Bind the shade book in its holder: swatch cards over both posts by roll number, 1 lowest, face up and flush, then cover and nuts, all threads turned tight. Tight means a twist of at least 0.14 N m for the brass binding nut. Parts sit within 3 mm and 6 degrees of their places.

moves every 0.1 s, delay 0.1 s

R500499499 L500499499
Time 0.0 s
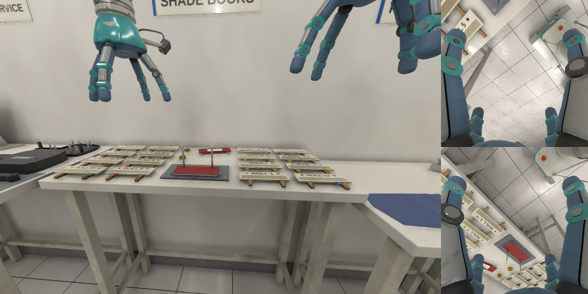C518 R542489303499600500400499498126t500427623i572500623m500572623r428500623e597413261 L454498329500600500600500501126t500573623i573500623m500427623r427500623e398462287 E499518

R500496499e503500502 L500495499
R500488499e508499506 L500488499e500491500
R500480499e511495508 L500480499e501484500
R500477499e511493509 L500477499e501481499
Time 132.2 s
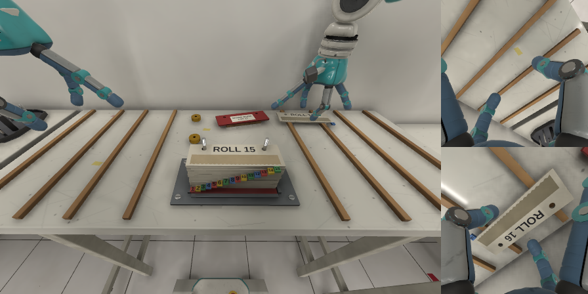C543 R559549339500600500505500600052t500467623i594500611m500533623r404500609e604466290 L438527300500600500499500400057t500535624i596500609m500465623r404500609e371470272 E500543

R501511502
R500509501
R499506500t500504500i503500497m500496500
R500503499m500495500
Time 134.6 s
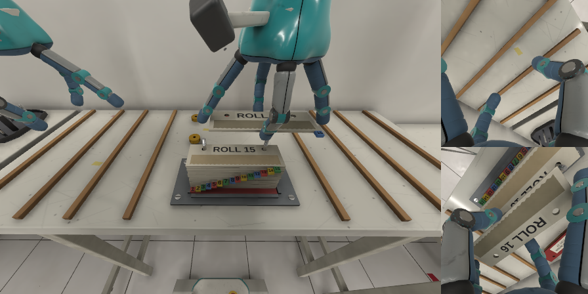C543 R514527294500600500503500600042t500472623i582500619m500527623r418500619e582449296 L438527300500600500499500400057t500535624i596500609m500465623r404500609e371470272 E500543

R475504473500499500500i499500500r502500501
R484506482
R491506490
R496504495i498500501
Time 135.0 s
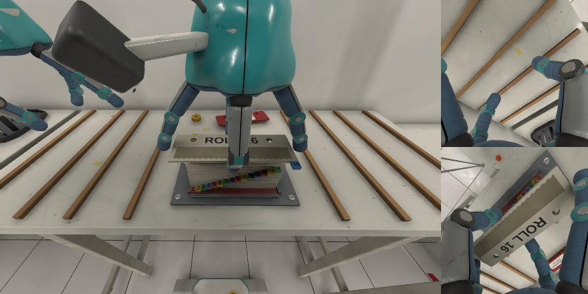C543 R503530282500600500502500600042t500472623i581500619m500528623r420500620e569451297 L438527300500600500499500400057t500535624i596500609m500465623r404500609e371470272 E500543

R499501498
hold
hold
R503499506
R505500512
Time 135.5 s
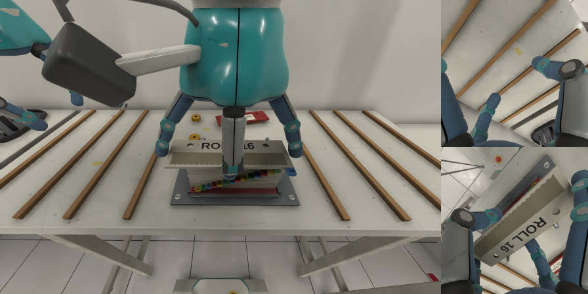C543 R502531281500600500502500600042t500472623i580500620m500528623r420500620e567452297 L438527300500600500499500400057t500535624i596500609m500465623r404500609e371470272 E500543

R507500516499500500500
R507501515
R505502511
R502503506
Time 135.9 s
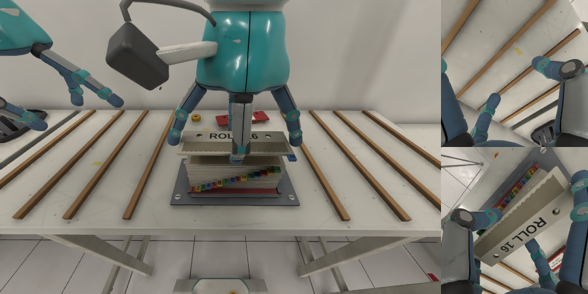C543 R505531288500600499502501600042t500472623i580500620m500528623r420500620e571453297 L438527300500600500499500400057t500535624i596500609m500465623r404500609e371470272 E500543

R500503502
R500502500
R500502499
R500502499
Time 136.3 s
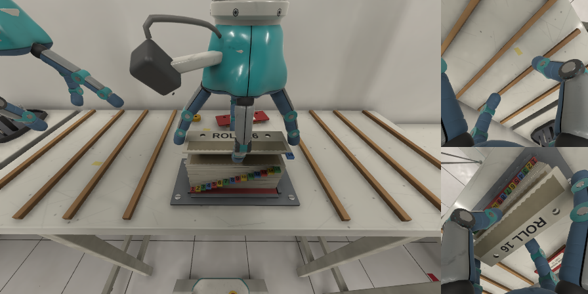C543 R505533289500600499502501600042t500472623i580500620m500528623r420500620e572454297 L438527300500600500499500400057t500535624i596500609m500465623r404500609e371470272 E500543

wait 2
R500499499
hold
R500500499
R500504499
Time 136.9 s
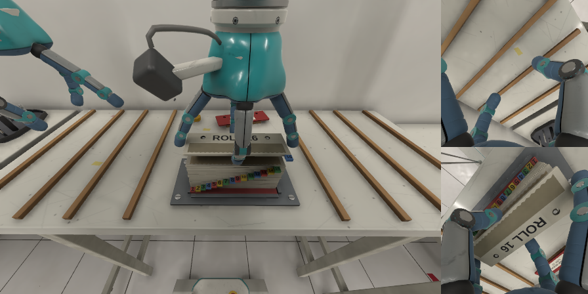C543 R505534289500600499502501600042t500472623i580500620m500528623r420500620e572455298 L438527300500600500499500400057t500535624i596500609m500465623r404500609e371470272 E500543

R500508499
R501509499
R501508499
R500505499
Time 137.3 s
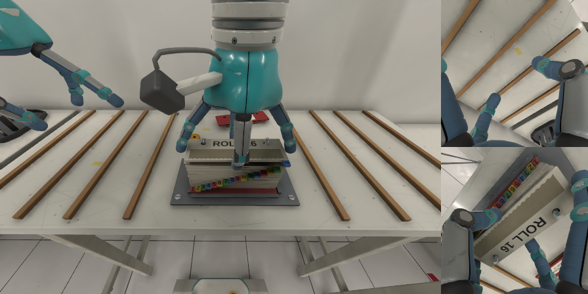C543 R505537289500600499502501600042t500472623i580500620m500528623r420500620e572457298 L438527300500600500499500400057t500535624i596500609m500465623r404500609e371470272 E500543

Rt500504499m500493498
Rt500501500m500498500
R500497499500499500500t500499500m500501500
R500490499500498500500t500498500m500502500
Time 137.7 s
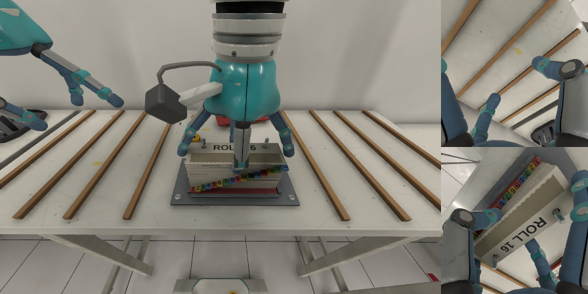C543 R505539289500600499502501600042t500472623i580500620m500528623r420500620e571458298 L438527300500600500499500400057t500535624i596500609m500465623r404500609e371470272 E500543

R500481502501497500500t500497500m500503500
R502474512501496500500t500496500m500504500
R505472524500496500500t500498500i508500495m500503500r492500495
R508483538500496500500t500499500i511500493r489500493
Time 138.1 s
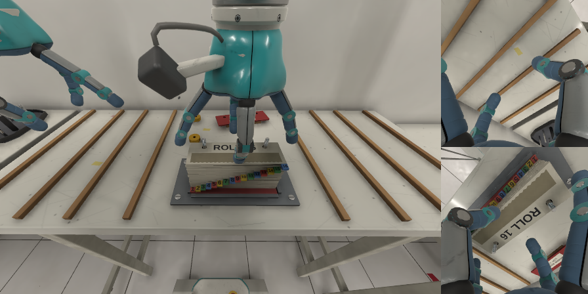C543 R506532292500600500498500600049t500469623i580500620m500531623r420500620e573454297 L438527300500600500499500400057t500535624i596500609m500465623r404500609e371470272 E500543

R509497548500495500500i513500491r488500492
R509510551500495500500r491500493
R509519550500495500500i506500495r493500495e499516502
R509524547500495500500
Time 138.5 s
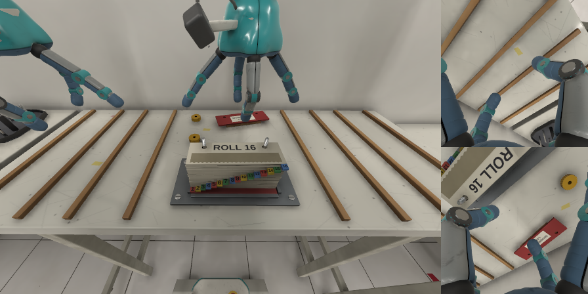C543 R509530311500600500491500600051t500468623i592500612m500533623r408500612e577455297 L438527300500600500499500400057t500535624i596500609m500465623r404500609e371470272 E500543

R508525544501495500500
R507524538501495500500i502500499r499500499
R506519532501495500500
R504513524501495500500
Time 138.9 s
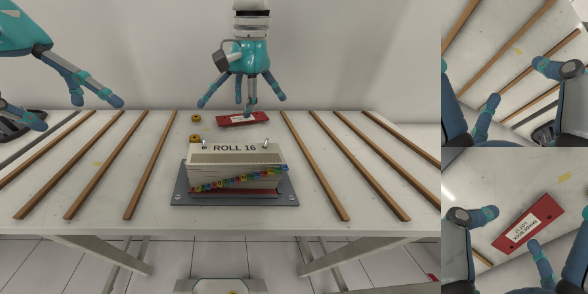C543 R513541330500600499484501599051t500468623i596500609m500533623r404500609e573465298 L438528300500600500499500400057t500535624i596500609m500465623r404500609e371470272 E500543

R502508515501496500500
R501503507
R501500501
hold
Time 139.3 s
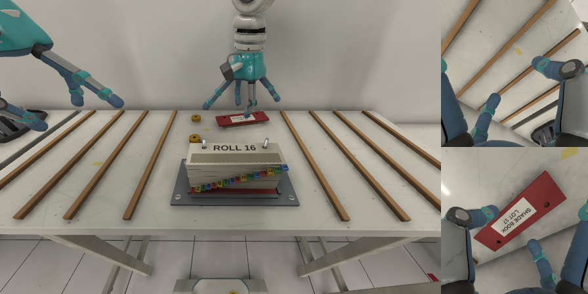C543 R514546338500600500478500598051t500468623i597500608m500533623r404500608e570469298 L438528300500600500499500400057t500535624i596500609m500465623r404500609e371470272 E500543

hold
R500503500
R501508502500501500500
R501513502500502500500
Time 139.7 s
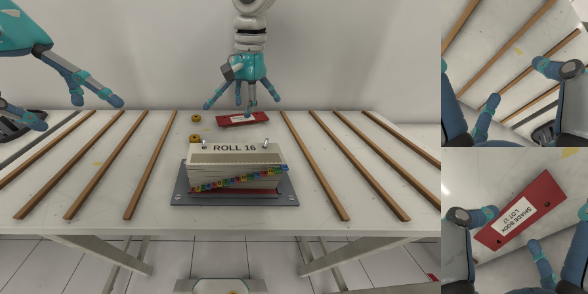C543 R515546338500600500478500598051t500468623i597500608m500533623r404500608e570470298 L438527300500600500499500400057t500535624i596500609m500465623r404500609e371470272 E500543

R502515501
R501513500
R500509500t500504500m500495500
R500504499t500505500m500494500
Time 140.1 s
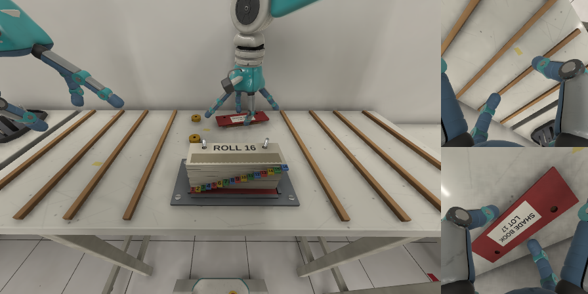C543 R515553339500600500480500598051t500468623i597500608m500533623r404500608e569474298 L438527300500600500499500400057t500535624i596500609m500465623r404500609e371470272 E500543

R500500498t500505500
hold
R500497499t500503499i499500501m500494498r501500501
R500491499t500505498i496500503m500490497r505500504
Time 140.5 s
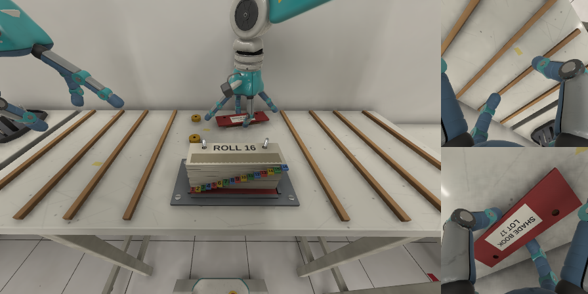C543 R515554339500600500480500598044t500472623i597500608m500529624r404500608e569475298 L438527300500600500499500400057t500535624i596500609m500465623r404500609e371470272 E500543

R500482496i494500505
R498473486500501500500t500507498i495500504m500490497r505500504
R494467474500502500500i495500504m500491497r505500504
R492467464500503500500i495500504r505500504
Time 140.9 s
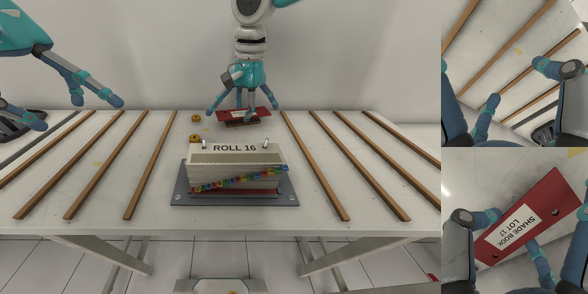C543 R515550338500600500480500598042t500472623i592500612m500527623r408500612e571470298 L438528300500600500499500400057t500535624i596500609m500465623r404500609e371470272 E500543

R491469458500504500500i494500504r506500504
R490470455500505500500r506500504
R490472455499506500500
R490477452499506500500i497500502r505500503e498479498
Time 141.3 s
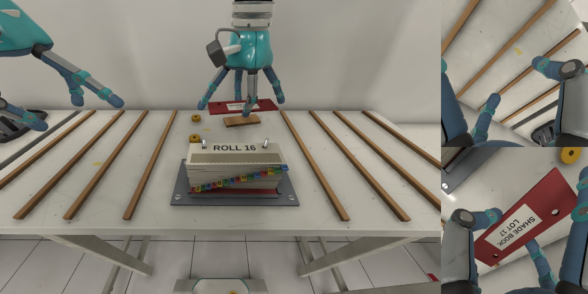C543 R511535320500600501486499599041t500472623i585500617m500527623r415500617e576459298 L438527300500600500499500400057t500535624i596500609m500465623r404500609e371470272 E500543

R490483451500506500500i496500502e494482498
R489490449500506500500e491488499
R488497450499505500500e487494500
R490501456499505500500i498500501r502500501e485496500
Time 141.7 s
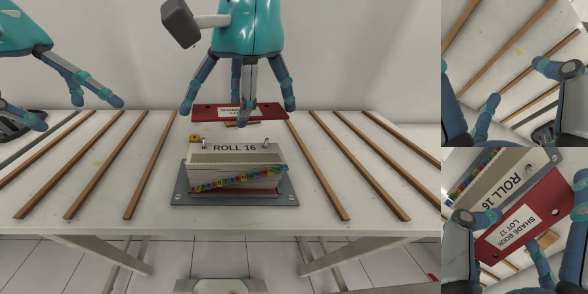C543 R506528298500600501495499600041t500472623i581500619m500527623r419500619e574451297 L438528300500600500499500400057t500535624i596500609m500465623r404500609e371470272 E500543

R492504464500505500500
R495505476500503500500
R497507485
R499505493
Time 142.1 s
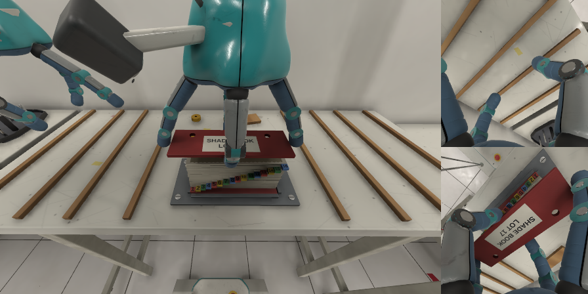C543 R502529283500600500501500600041t500472623i580500620m500527623r421500620e568450297 L438527300500600500499500400057t500535624i596500609m500465623r404500609e371470272 E500543

hold
hold
hold
R502499506500501500500
R505499513
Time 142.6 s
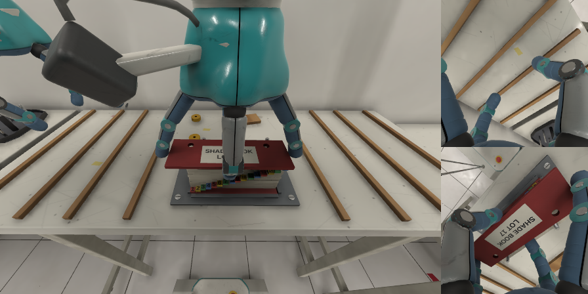C543 R502531281500600500501500600041t500472623i579500620m500527623r421500620e567451297 L438527300500600500499500400057t500535624i596500609m500465623r404500609e371470272 E500543

R506500516
R506501515500500499500
R504502510
R502503505
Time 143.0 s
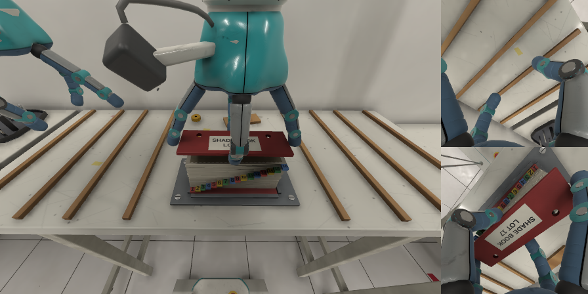C543 R504531287500600500502500600041t500472623i579500620m500527623r421500620e571452297 L438527300500600500499500400057t500535624i596500609m500465623r404500609e371470272 E500543

R501502502
R501502500
R500502499
R500502499
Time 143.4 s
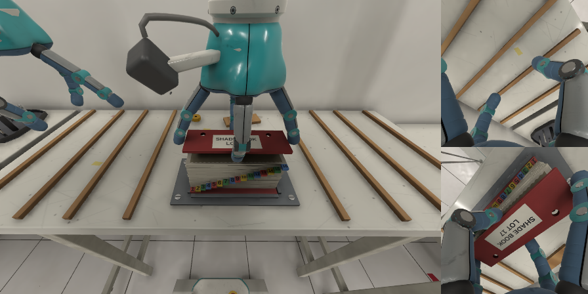C543 R505533289501600500502500600041t500472623i579500620m500527623r421500620e571453297 L438527300500600500499500400057t500535624i596500609m500465623r404500609e371470272 E500543

hold
R500499499
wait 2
Lt500502500i500500501m500498500r501500500
Lt500511502i494500505m500489502r506500505
Lt500524503i486500511m500476503r514500510
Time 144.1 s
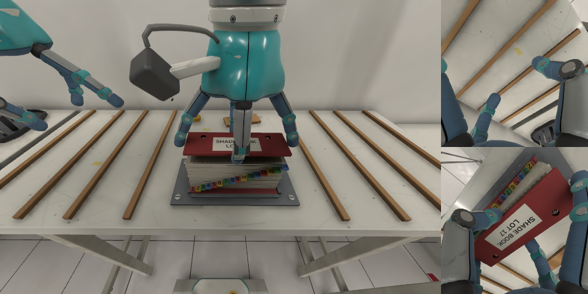C543 R505534289501600500502500600041t500472623i579500620m500527623r421500620e571454297 L438527300500600500499500400057t500536624i596500609m500465623r405500609e371470272 E500543

Lt500529501i480500513m500468500r519500512
Lt500523498i482500510m500473497r517500510
Lt500515496r511500505
hold
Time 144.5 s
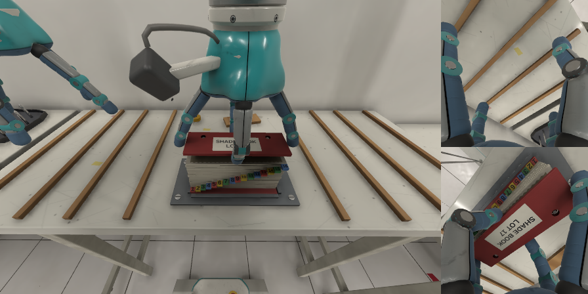C543 R505534289501600500502500600041t500472623i579500620m500527623r421500620e571454297 L438527300500600500499500400118t500565626i578500621m500434625r422500621e371470272 E500543

hold
Lt500501500
R500501499 L503500501500498500500t500489500i491500500m500508500r508500500
R500505499500499500500 L507502506500493500500t500487500i488500500m500512500r512500500
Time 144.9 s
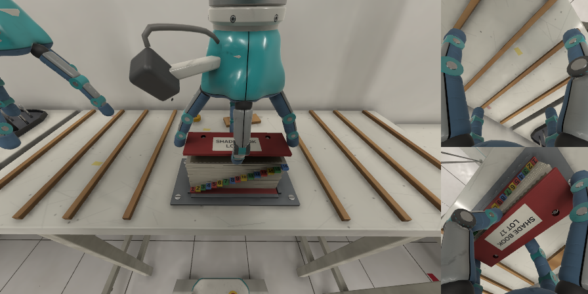C543 R505534289501600500502500600041t500472623i579500620m500527623r421500620e571454297 L438527300500600500499500400126t500573623i573500623m500427623r427500623e371470272 E500543

R500507499 L514505513501488500500t500489500i489500500m500511500r512500500
R500507499 L522508520501485500500t500493500i490500500m500510500r511500500
R500505499 L528511525500484500500t500494500i489500500m500511500r511500500
R500502499 L532513529500484500500t500495500i489500500m500511500r511500500
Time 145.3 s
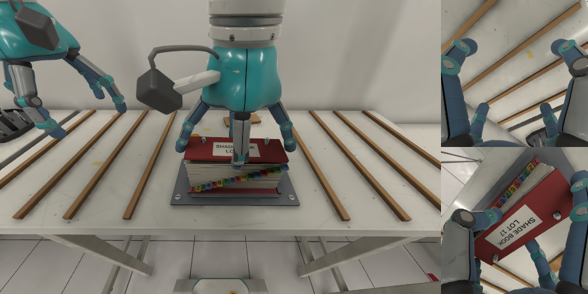C543 R505536289501600500501500600041t500473623i579500620m500528623r421500620e571456298 L442529305500600500512500401107t500560623i560500624m500440624r440500623e377473278 E500543

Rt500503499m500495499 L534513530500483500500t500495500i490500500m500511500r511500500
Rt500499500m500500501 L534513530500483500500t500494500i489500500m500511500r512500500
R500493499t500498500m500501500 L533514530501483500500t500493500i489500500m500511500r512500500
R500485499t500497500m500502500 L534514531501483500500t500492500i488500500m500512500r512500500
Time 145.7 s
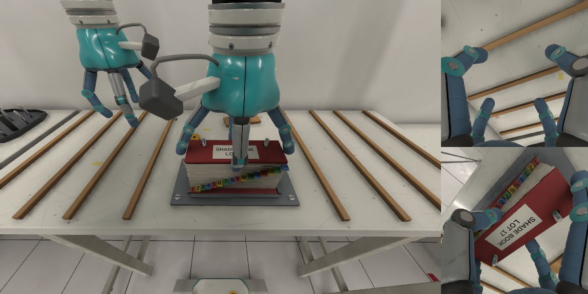C543 R505538289501600500501500600043t500472623i579500620m500528624r421500620e570456298 L458536319500600499539499408084t500552624i546500624m500454624r455500623e392479288 E500543

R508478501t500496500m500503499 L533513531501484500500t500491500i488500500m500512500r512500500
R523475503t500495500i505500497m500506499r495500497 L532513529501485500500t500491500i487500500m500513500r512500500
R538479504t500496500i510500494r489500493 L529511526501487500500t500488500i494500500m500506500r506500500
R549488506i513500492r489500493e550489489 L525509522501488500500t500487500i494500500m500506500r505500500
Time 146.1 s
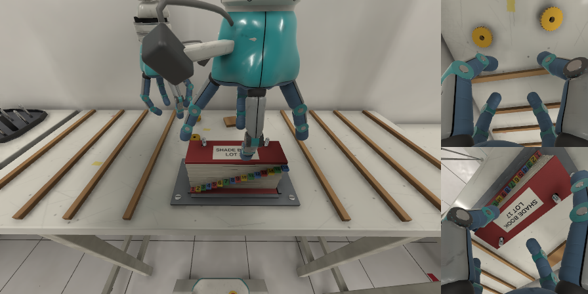C543 R509530290501600500501500600051t500467623i580500620m500532623r420500620e576451297 L473543332500600500560500420059t500541624i532500624m500468624r469500624e411483294 E500543

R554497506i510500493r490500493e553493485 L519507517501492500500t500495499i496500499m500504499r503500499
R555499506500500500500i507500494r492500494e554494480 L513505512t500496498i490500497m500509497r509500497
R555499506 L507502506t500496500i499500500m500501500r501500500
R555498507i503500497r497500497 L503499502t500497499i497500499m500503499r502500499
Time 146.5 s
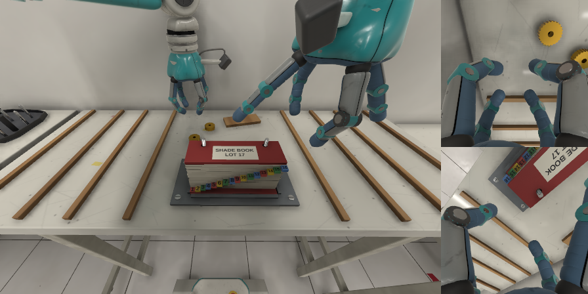C543 R532527293500600500501500600057t500465623i593500611m500535623r407500611e598447290 L481547340500600500570500428042t500531623i525500623m500475623r475500622e424485296 E500543

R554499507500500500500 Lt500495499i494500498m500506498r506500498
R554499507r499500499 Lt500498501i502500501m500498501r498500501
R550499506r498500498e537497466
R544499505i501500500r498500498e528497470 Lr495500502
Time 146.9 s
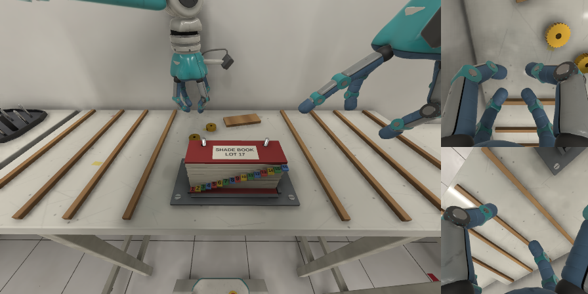C543 R556527296500600500501500600057t500465623i595500609m500535623r407500611e620447276 L482547341500600500569500428033t500526622i521500622m500479622r479500621e426485296 E500543

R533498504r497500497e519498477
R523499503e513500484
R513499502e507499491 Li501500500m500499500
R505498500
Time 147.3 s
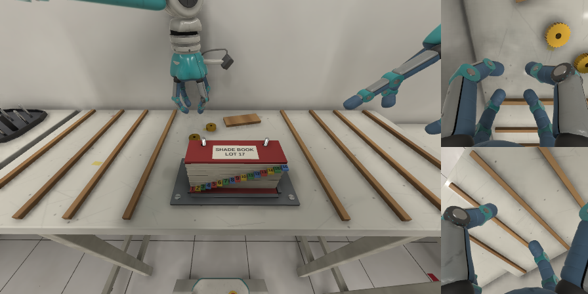C543 R570527298500600500501500600057t500465623i597500608m500535623r407500611e629446265 L482547341500600500569500428038t500526624i525500623m500475623r474500623e426485296 E500543

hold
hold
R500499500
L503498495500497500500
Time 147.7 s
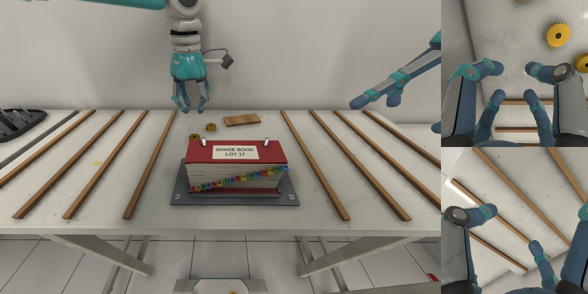C543 R573527298500600500501500600057t500465623i596500608m500535623r407500611e630445264 L482547341500600500569500428039t500526624i526500623m500474623r474500623e426485296 E500543

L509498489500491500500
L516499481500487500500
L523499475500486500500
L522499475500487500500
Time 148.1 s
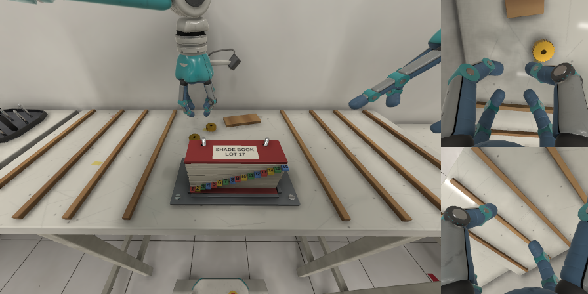C543 R573527298500600500501500600057t500465623i596500608m500535623r407500611e630446264 L487547336500600500579500438039t500526624i526500623m500474623r474500623e426485296 E500543

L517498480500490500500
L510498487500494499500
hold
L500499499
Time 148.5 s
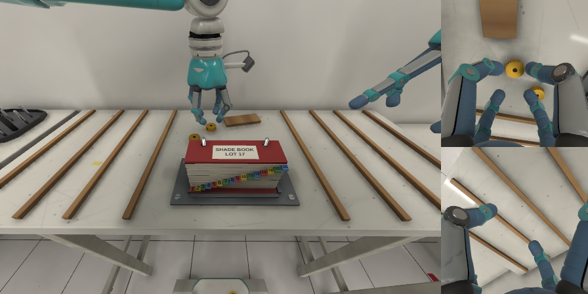C543 R573527298500600500501500600057t500465623i596500608m500535623r407500611e630446265 L494546328500600500586500449039t500526624i526500623m500474623r474500623e429487296 E500543

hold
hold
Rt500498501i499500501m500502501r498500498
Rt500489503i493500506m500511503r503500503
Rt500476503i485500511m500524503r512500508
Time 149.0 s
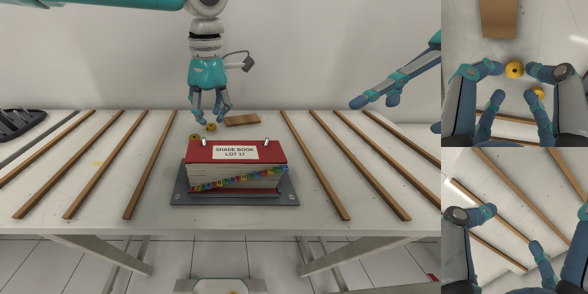C543 R573527298500600500501500600059t500464624i596500609m500537624r407500612e630446265 L493547328500600500586500449039t500526624i526500623m500474623r474500623e428487296 E500543

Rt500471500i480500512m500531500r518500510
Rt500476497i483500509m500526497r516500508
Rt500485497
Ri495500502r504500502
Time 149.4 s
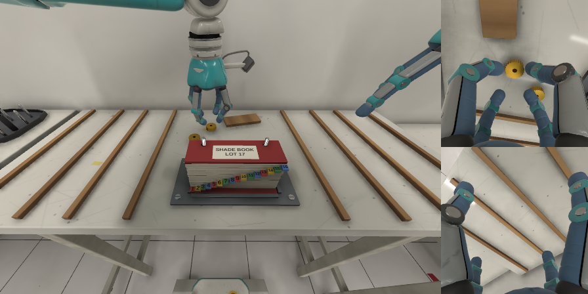C543 R573527298500600500501500600123t500432625i576500622m500568625r425500622e630446265 L493547329500600500586500449039t500526624i526500623m500474623r474500623e428487296 E500543

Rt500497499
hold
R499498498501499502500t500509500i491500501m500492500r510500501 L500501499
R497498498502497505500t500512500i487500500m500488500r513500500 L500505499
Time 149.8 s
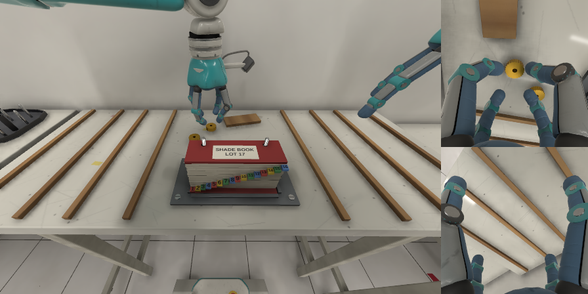C543 R573527298500600500501500600126t500428623i573500623m500572623r427500623e630446265 L493547329500600500586500449039t500526624i526500623m500474623r474500623e428487296 E500543

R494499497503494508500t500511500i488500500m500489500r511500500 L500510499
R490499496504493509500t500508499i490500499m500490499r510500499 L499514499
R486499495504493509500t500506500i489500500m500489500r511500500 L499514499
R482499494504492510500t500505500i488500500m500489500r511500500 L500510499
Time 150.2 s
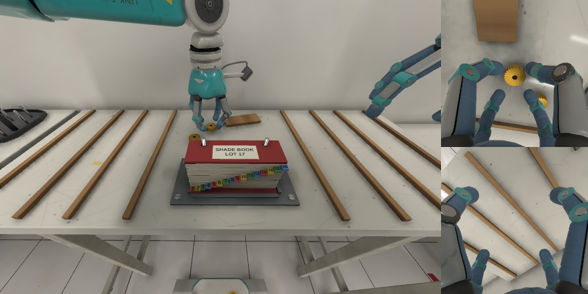C543 R569527298488599505493495600101t500442623i557500623m500557623r443500623e632446261 L493552329500600500586500449039t500526624i526500623m500474623r474500623e429489295 E500543

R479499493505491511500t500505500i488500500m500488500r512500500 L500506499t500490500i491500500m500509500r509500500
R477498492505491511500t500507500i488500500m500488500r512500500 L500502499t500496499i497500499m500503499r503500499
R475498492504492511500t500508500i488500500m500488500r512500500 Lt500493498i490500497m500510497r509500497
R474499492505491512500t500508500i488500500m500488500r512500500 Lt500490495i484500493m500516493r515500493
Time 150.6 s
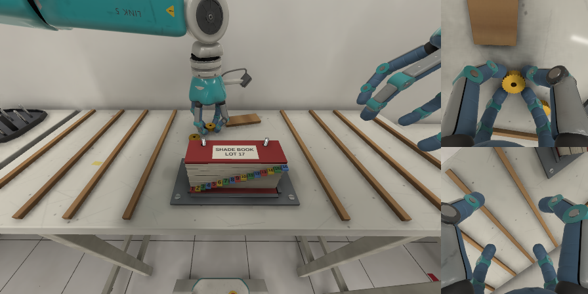C543 R561527295474596508483487598082t500448623i544500623m500544623r455500623e634448260 L493554329500600500586500449029t500520624i522500623m500478623r479500623e429491295 E500543

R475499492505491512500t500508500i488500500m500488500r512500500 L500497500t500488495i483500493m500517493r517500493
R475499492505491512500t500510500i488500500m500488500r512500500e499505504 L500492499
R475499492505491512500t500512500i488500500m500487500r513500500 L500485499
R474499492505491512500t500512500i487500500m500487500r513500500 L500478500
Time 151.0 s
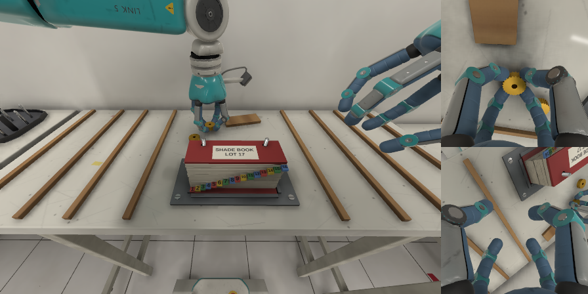C543 R548527292454588511472474593054t500461624i529500623m500529624r471500624e634451261 L493553328500600500586500449021t500517622i518500622m500483622r483500622e429490295 E500543

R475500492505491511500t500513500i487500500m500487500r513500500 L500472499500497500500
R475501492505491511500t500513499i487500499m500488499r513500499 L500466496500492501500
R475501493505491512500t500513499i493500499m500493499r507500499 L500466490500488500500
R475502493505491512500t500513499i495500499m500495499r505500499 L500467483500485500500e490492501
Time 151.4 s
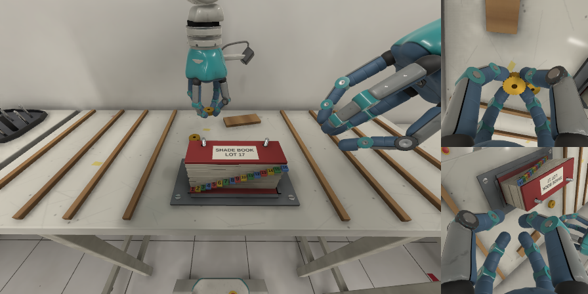C543 R536528289439578509465462586023t500477623i514500623m500514623r486500624e633456264 L493541327500600500590500456021t500517622i518500622m500483622r483500622e428485296 E500543

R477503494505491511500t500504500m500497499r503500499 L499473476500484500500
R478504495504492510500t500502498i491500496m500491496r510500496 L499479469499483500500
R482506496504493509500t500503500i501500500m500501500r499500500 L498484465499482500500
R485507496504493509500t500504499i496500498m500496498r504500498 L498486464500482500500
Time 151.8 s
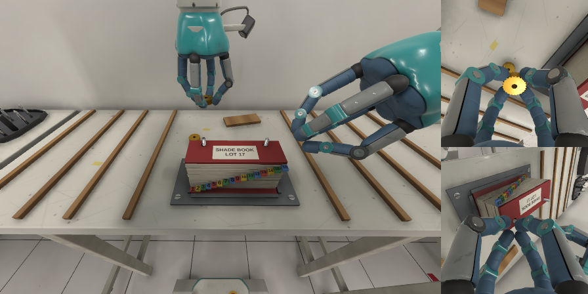C543 R526529287426567506462451578010t500485622i508500621m500509621r492500621e630463269 L493530316500600500598500479021t500517622i518500622m500483622r483500622e423482297 E500543

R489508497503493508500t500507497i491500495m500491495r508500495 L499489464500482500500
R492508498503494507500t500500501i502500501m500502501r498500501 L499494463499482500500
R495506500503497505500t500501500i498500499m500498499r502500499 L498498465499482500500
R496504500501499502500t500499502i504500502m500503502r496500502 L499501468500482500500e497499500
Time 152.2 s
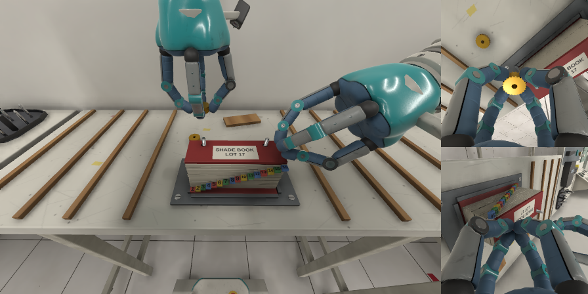C543 R521533286419558502461443572006t500489622i508500621m500509622r492500621e627468272 L492527301500600500600500505021t500517622i518500622m500483622r483500622e420483296 E500543

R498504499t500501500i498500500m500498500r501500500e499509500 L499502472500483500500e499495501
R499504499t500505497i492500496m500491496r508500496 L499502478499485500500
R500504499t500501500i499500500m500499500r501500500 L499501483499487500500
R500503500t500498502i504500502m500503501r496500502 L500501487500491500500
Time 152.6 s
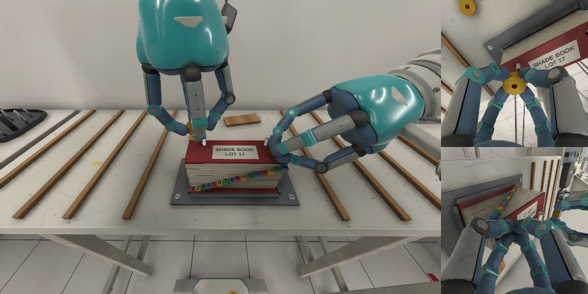C543 R520535286418557502461442571003t500491621i507500621m500508622r493500621e627471272 L491529290500600500596500529021t500517622i518500622m500483622r483500622e419483296 E500543

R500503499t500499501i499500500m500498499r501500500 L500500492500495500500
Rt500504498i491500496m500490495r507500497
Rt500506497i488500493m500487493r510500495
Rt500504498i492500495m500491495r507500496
